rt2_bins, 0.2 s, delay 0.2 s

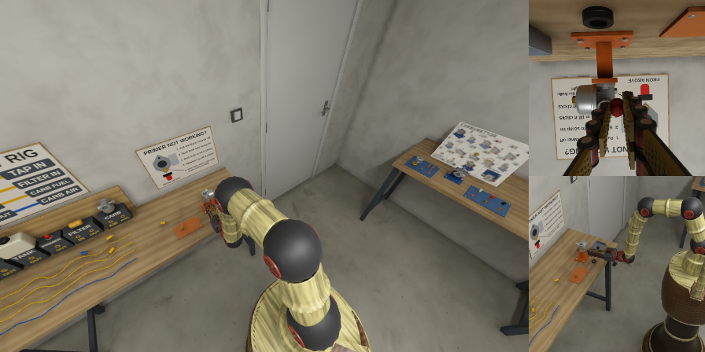R 719 30 970, 98 3 -18, -3 100 0, 15. Base. Camera 44 144 1841, 57 -42 -71, -59 -81 0

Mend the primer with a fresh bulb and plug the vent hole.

0 130 125 129 129 122 128 237 128 128 128
